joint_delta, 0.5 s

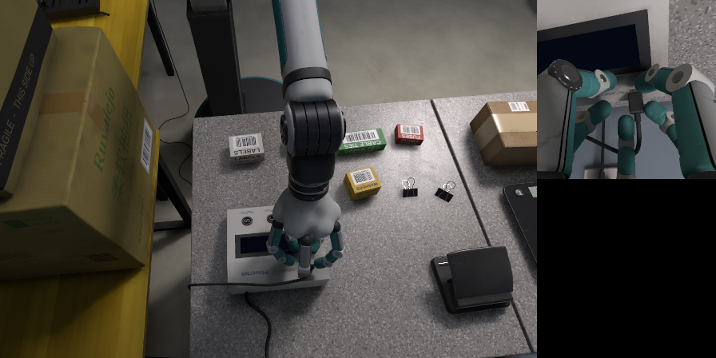R joints 89 77 29 -4 48 -22, 67 -863 88, -4 -43 -90, 44 -82 37, 39, tips 0 -29 146, 25 -8 145, 16 22 146, -15 21 145, -23 -7 145. Torso joints 756. Camera 0 -1020 683, 3 47 -88, 100 -9 -1

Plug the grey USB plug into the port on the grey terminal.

R502473539525483650503t500501501i502500502m500501501r498503502l496499502
